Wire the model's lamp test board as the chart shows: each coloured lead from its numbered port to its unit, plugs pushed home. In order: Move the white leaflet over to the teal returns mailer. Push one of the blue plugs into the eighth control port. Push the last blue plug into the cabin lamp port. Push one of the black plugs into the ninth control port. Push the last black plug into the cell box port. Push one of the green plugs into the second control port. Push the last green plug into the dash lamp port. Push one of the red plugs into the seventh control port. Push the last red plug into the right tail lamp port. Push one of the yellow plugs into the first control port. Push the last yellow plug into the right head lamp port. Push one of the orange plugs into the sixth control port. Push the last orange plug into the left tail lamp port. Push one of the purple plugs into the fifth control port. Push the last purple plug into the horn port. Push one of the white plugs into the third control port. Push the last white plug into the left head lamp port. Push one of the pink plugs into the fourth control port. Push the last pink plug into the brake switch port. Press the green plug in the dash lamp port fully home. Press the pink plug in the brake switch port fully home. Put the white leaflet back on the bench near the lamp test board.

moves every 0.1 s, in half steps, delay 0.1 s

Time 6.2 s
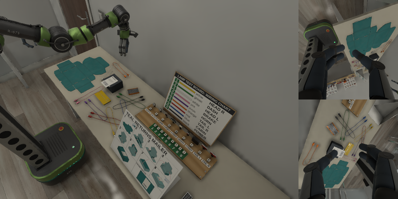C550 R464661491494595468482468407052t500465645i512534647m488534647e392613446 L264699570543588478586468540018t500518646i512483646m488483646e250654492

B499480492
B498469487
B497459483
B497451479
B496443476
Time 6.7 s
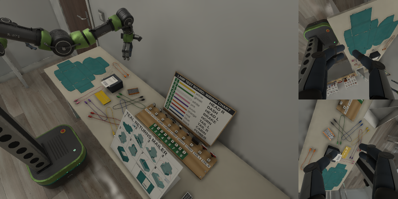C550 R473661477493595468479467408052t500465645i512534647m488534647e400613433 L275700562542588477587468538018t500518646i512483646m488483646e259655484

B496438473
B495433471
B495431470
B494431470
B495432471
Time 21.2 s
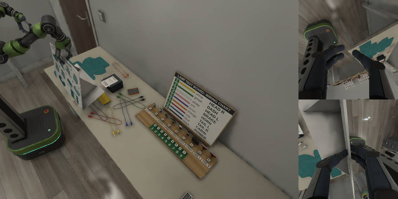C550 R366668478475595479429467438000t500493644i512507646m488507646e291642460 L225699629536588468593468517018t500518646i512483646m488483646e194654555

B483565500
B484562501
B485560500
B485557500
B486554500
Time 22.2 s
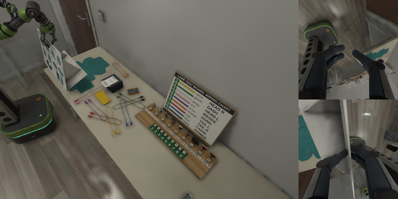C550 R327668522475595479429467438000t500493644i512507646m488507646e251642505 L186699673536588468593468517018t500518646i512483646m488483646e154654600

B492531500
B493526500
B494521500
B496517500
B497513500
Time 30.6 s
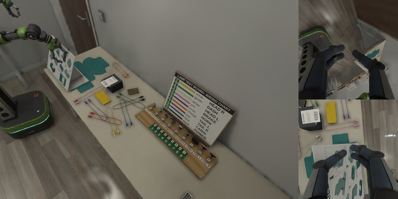C550 R348691504530591470425503434012t500485644i512515645m488514645e234645510 L173693695547585475588455515018t500518646i512483646m488483646e140654620

R442614446474482458500 L518490516486490508500
R428616450472488460500 L518492518488488510500
R418612448468496460500 L516492518488486512500
R410600444464506464500 L512492520490482512500
R406586444464514470500 L508490518492482512500
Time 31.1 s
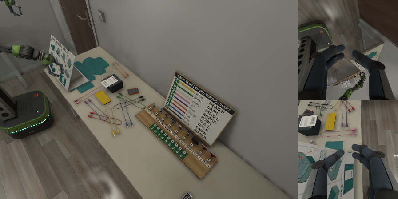C550 R337713493556573460434510426018t500482645i512517647m488517646e213652508 L176692698544585471589463526018t500518646i512483646m488483646e140653624

R418564450468518478500 L504490516496484508500
R436544462476518486500 L500490512498488506500
R452528470482516490500 L498492510500490504500
R464520478486512492500 L498492508500492504500
R464518478486512494500 L496492506500492502500
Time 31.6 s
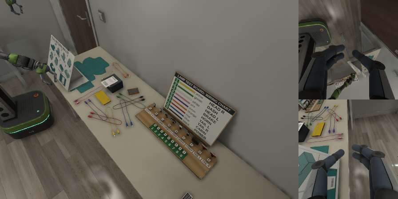C550 R324723485559556442427506432018t500482645i512517647m488517646e201654509 L177690702542586473588468535018t500518646i512483646m488483646e141653625

R452520474482518494500 L492486508502490502500
R436526468476528496500 L488482512502486504500
R422528466472536502500 L482476514502484504500
R416528470470542506500 L478472514502482504500
R416526484470542512500 L474468512502482502500
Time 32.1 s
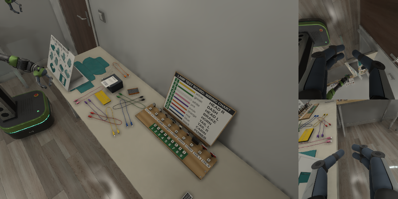C550 R313727479550545426418499443018t500482645i512517647m488517646e198655510 L175687704542588477586470542018t500518646i512483646m488483646e141653624

R418522498472542516500 L470464510502482500500
R420518518476542520500 L466462508502484500500
R422514536478542524500 L462458506502484498500
R424510558482540528500 L460454502502484498500
R424506576484538532500 L458452498502484498500
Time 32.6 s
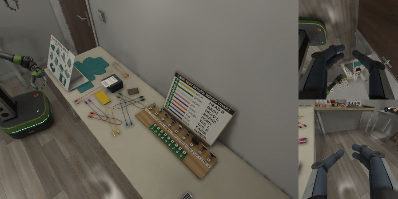C550 R297731481523534409406481470018t500482646i512517647m488517646e201654511 L169680706544588483580469551018t500518646i512483646m488483646e140654623

R442502568490528526500 L468462496502488498500
R464500546 L480476496
R486498520498508508500
hold
L498498498
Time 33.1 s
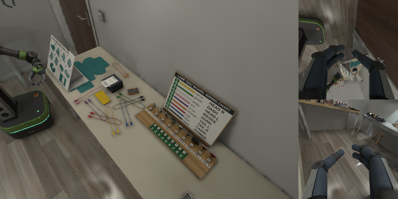C550 R287732490504530405407467485018t500482646i512517647m488517646e207653516 L165675706546588487576468556018t500518646i512483646m488483646e139654621

hold
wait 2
L498498498
R502502498
hold
hold
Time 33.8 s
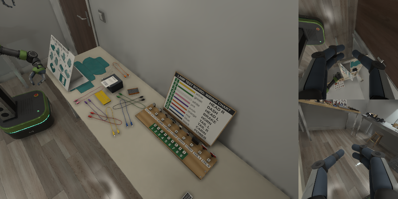C550 R288732491504530405407467486018t500482646i512517647m488517646e208653516 L164675706546588487576468556018t500518646i512483646m488483646e139654622

L498498498
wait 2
B500499500
B501493501
B502483503
B503473505
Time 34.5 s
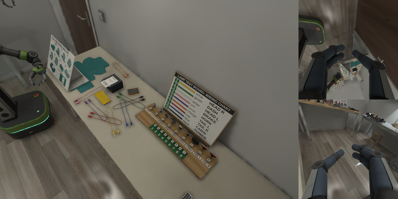C550 R288731490504530405407467486018t500482646i512517647m488517646e209653516 L165675706546588487576468556018t500518646i512483646m488483646e140654621

B503463506
B504454508
B505446509
B506440511
B507435511
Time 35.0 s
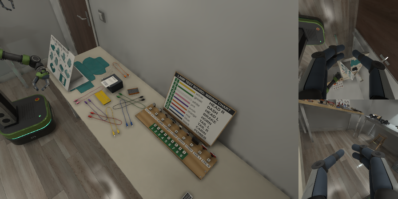C550 R302732474507530405407467483018t500482646i512517647m488517646e220653500 L173675686547588488575468558018t500518646i512483646m488483646e149654604

B507431512
B507429512
B507428513
B508428513
B508430513
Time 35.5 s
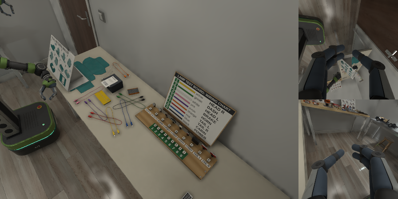C550 R325732451511530405408467479018t500482646i512517647m488517646e242653474 L187675658547588490572468562018t500518646i512483646m488483646e166654574

B507433512
B506438510
B505444509
B505452508
B504460507
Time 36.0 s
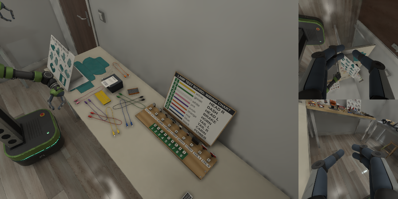C550 R347732431514531406409467475018t500482646i512517647m488517646e263653450 L201674632547588492570468564018t500518646i512483646m488483646e183654547

B503470506
B501480504
B501490502
B502495501
B506493501
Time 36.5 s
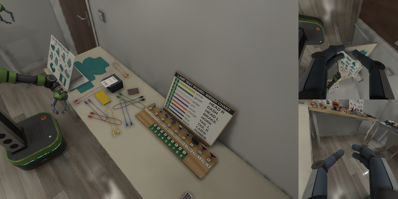C550 R355732424516531406409467474018t500482646i512517647m488517646e272653440 L206674622547588493569468565018t500518646i512483646m488483646e191654536

B511486502
B517478504
B522471506
B528465507
B532460507
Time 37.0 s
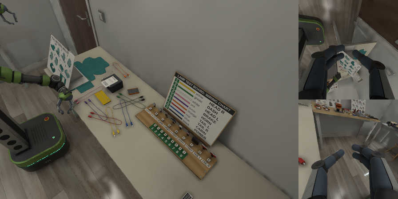C550 R367732423517530406410467473018t500482646i512517647m488517646e283653438 L215675619548588493568468566018t500518646i512483646m488483646e200654532

B536455508
R498498502 L498500502 B539451509
B542447510
B544444510
B545442511
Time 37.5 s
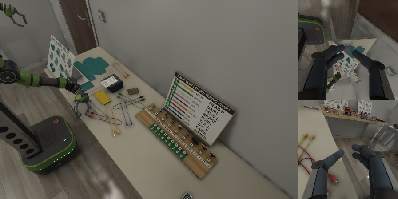C550 R398731419520530407410467470018t500482646i512517647m488517646e312653431 L240675611548588495566468568018t500518646i512483646m488483646e227654524

B546442511
B546442511
B546442510
B545444510
B543447510
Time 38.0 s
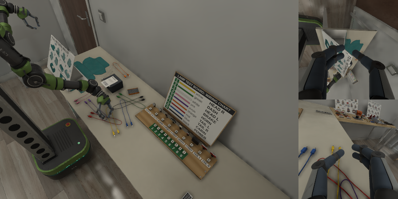C550 R437732415524530408412467467018t500482646i512517647m488517646e350653424 L272675600548588497563468571018t500518646i512483646m488483646e261654513

B539450510
B536454509
B532459508
B528465506
B523471505
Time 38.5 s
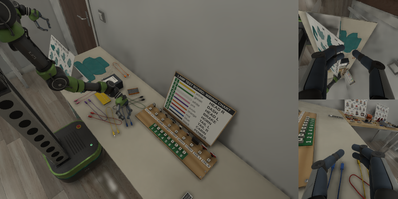C550 R468732413526531409413467464018t500482646i512517647m488517646e381653419 L297674593548588498561468573018t500518646i512483646m488483646e290654506

B518477504
B512484503
B507491502
hold
hold
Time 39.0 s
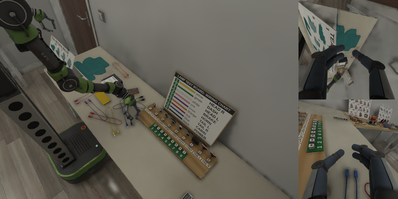C550 R479732413527531409413467463018t500482646i512517647m488517646e395653417 L306674591548588499560468573018t500518646i512483646m488483646e302654503

hold
hold
hold
hold
hold
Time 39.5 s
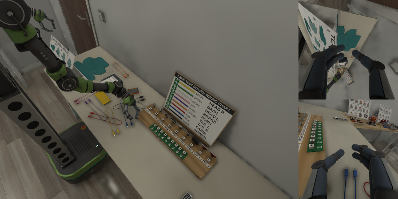C550 R479732413528530409413467463018t500482646i512517647m488517646e395653418 L305675591548588499560468573018t500518646i512483646m488483646e302654503

hold
hold
hold
hold
hold
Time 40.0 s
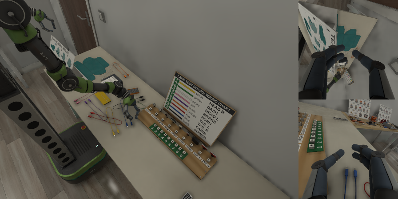C550 R479732413528530409413467463018t500482646i512517647m488517646e395653418 L305675591548588499560468573018t500518646i512483646m488483646e302654503

R484508512504492508500
R466516526510484514500
R450522536514476520500
R444520540514474522500
R444518538514474524500
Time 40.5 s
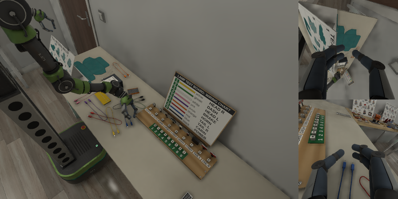C550 R474734417533537413419463454018t500482646i512517647m488517646e390654415 L306675591548588499560468573018t500518646i512483646m488483646e302654503

R448522532514474522500
R462538508510482516500
R480554482
R492546474504496504500
R498530480
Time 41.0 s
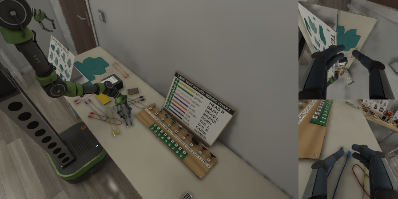C550 R466741420539546420431458442018t500482646i512517647m488517646e382655408 L305675591548588499560468573018t500518646i512483646m488483646e302654503

hold
hold
hold
hold
R500516486
R500530474
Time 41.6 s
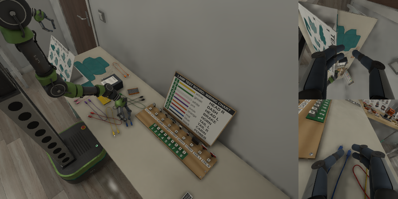C550 R466744419539547421431458441018t500482646i512517647m488517646e382655408 L305675591548588499560468573018t500518646i512483646m488483646e302654503

R500538466
R500534466
R500526476
R498520484
R498516494
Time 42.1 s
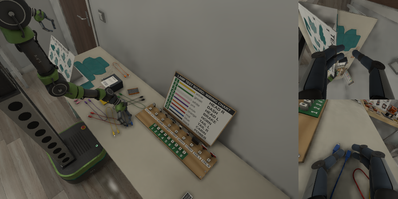C550 R466750413539547421431458441018t500482645i512517647m488517646e384655410 L305675591548588499560468573018t500518646i512483646m488483646e302654503

R498514496
hold
R496512494500500502500t500497501
Rt500495502
Rt500494502
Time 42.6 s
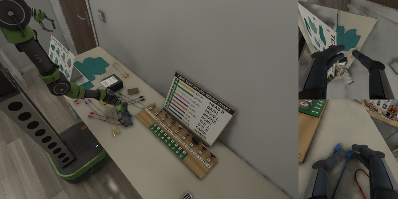C550 R467751414540546421431459441014t500486644i512517647m488517646e386654411 L305675591548588499560468573018t500518646i512483646m488483646e302654503

Rt500493502
Rt500492503
Rt500491503
R494508494t500490503
R494506494t500490503
Rt500489503
Rt500489503
Rt500489503
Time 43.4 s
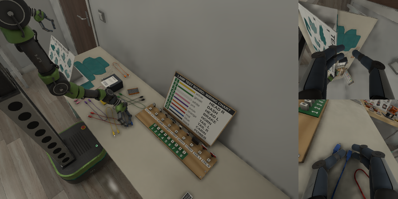C550 R467750413540546421431458441015t500484645i512517647m488517646e386655411 L305675591548588499560468573018t500518646i512483646m488483646e302654503

Rt500488503
hold
hold
Rt500488503
R498506496
Rt500487503
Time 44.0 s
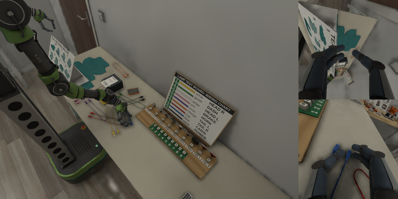C550 R466750413540546421431458441017t500483645i512517647m488517646e386655411 L305675591548588499560468573018t500518646i512483646m488483646e302654503

hold
hold
Rt500488504
Rt500488504
hold
R500508496t500487503
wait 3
R500506496
R500498496
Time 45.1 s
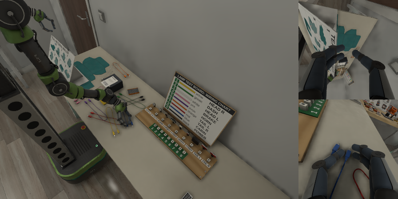C550 R466750413540546421431458441018t500482646i512517647m488517646e385655411 L305675591548588499560468573018t500518646i512483646m488483646e302654503

R500488500
R500470518
R500458536t500491501
R498460536t500501499
R498474524t500509498
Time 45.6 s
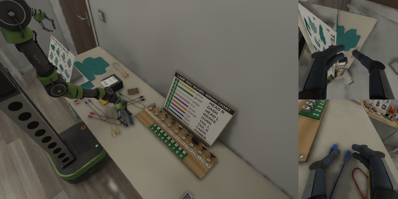C550 R466747415539547421431458441029t500470648i512517647m488517646e383655409 L306675591548588499560468573018t500518646i512483646m488483646e302654503

Rt500511498
Rt500508498
hold
hold
hold
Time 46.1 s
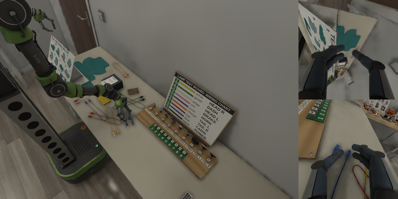C550 R466744419539547421431458441019t500481646i512517647m488517646e382655408 L305675591548588499560468573018t500518646i512483646m488483646e302654503

R500500498
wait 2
R468478502504502494500
R436454506506504488500
R406436510510502484500
R394428512512498482500
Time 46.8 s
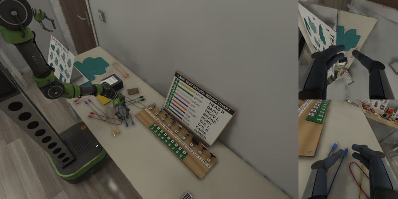C550 R461740420540547421429461441018t500481645i512517647m488517646e379655405 L306675591548588499560468573018t500518646i512483646m488483646e302654503

R390426512514494484500
R396428512516494486500
R426446508512494492500
R458470502
hold
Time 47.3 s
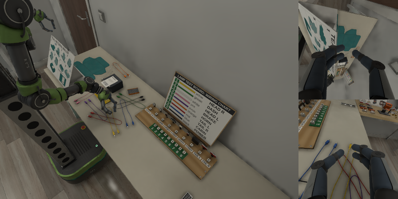C550 R442727422547550428429474435018t500481645i512517647m488517646e370651386 L305675591548588499560468573018t500518646i512483646m488483646e302654503

hold
hold
hold
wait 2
B501496500
B504485501
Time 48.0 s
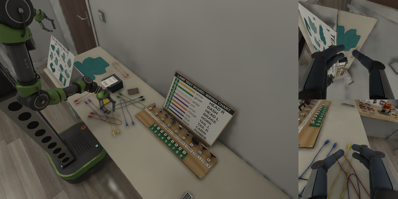C550 R441726422547551428429474435018t500481645i512517647m488517646e370651383 L305675591548588499560468573018t500518646i512483646m488483646e302654503

R502500498 B508469503
B512455504
B514448504
B514449504
B512457503
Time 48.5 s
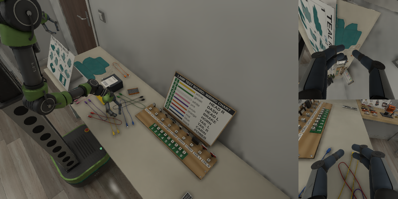C550 R455726414548550428429474434018t500481645i512517647m488517646e384651374 L318675581548588499559468574018t500518646i512483646m488483646e316654493

R494496506500500498500 B508471502
hold
hold
hold
hold
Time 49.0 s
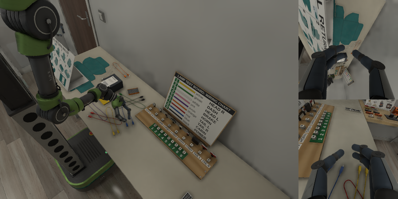C550 R467726408548551429430474434018t500481645i512517647m488517646e396651367 L329674574548588500559468574018t500518646i512483646m488483646e326654486

hold
hold
hold
hold
hold
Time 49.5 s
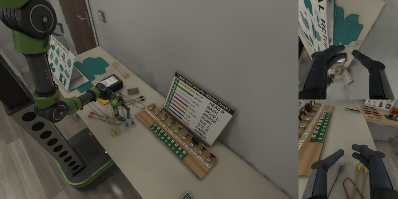C550 R467726408548551429430474434018t500481645i512517647m488517646e395651368 L329674574548588500559468574018t500518646i512483646m488483646e326654486

hold
hold
hold
hold
R502504500502500502500
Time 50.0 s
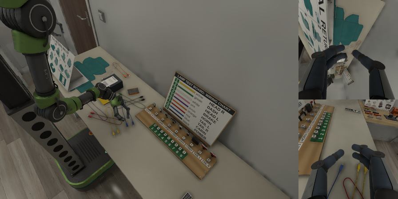C550 R466726408549550429429474434018t500481645i512517647m488517646e395651368 L328675575548588499559468574018t500518646i512483646m488483646e326654486

R506518520506502514500
R510534544510504526500
R514548560514504538500
R514556562516504540500
R508566536514502530500
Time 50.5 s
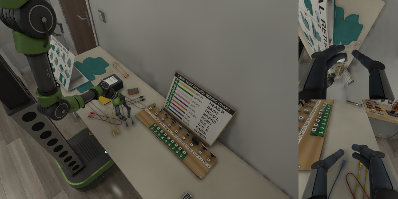C550 R467730413542558430431470434018t500481645i512517647m488517646e397652373 L328675574548588500559468574018t500518646i512483646m488483646e326654486

R502572506510502518500
R496556488
R496534488
hold
hold
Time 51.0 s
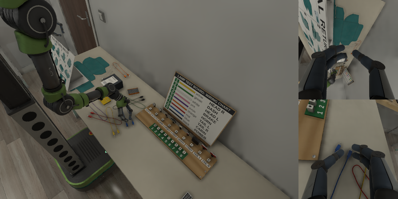C550 R468742417532567433435464433018t500481645i512517647m488517646e399654380 L328675574548588500559468574018t500518646i512483646m488483646e326654486

R500500498
hold
R500502496
R498518490
R494534482500498500500
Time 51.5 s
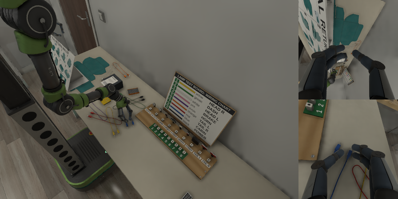C550 R468743416532567433435464433018t500481645i512517647m488517646e399654380 L328675574548588500559468574018t500518646i512483646m488483646e326654486

R492540478
R492538478
R496530484
R498522490
R500516496
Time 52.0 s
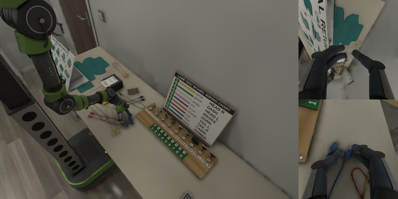C550 R467750413533567433436464432018t500482645i512517647m488517646e399654381 L328675574548588500559468574018t500518646i512483646m488483646e326654486

R498516496
hold
Rt500496502
hold
R494512492t500493503
hold
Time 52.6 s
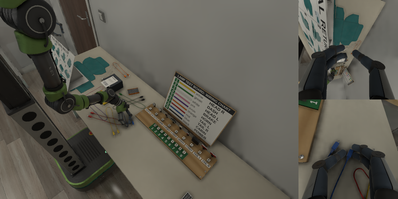C550 R467750414534567434435465432013t500486644i512517647m488517646e400654382 L328675574548588500559468574018t500518646i512483646m488483646e326654486

Rt500491504
Rt500490504
R494510492t500489504
R494508492
Rt500488504
R496508492t500488504
Rt500488504
Rt500487504
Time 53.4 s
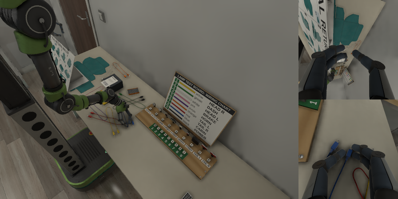C550 R467750414534567434435465432015t500484645i512517647m488517646e400654381 L328675574548588500559468574018t500518646i512483646m488483646e326654486

hold
Rt500487503
Rt500487503
R498508494t500486503
hold
R500506494
hold
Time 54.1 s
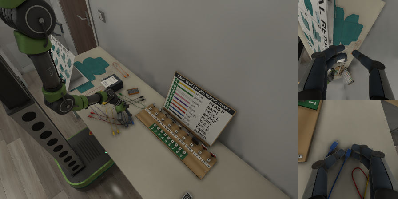C550 R466750413534567434435465432017t500482646i512517647m488517646e399654381 L328675574548588500559468574018t500518646i512483646m488483646e326654486

Rt500487503
hold
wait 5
R502498496
R502486498
R506468510
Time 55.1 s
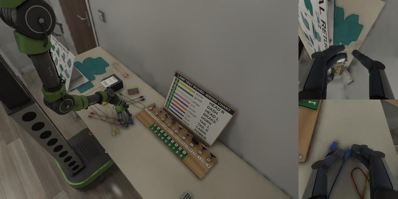C550 R466750413533567434436465432018t500481646i512517647m488517646e399654381 L328675574548588500559468574018t500518646i512483646m488483646e326654486

R510454522500502500500t500492501
R508458524t500503499
R504472516t500510498
Rt500510498
Rt500507498
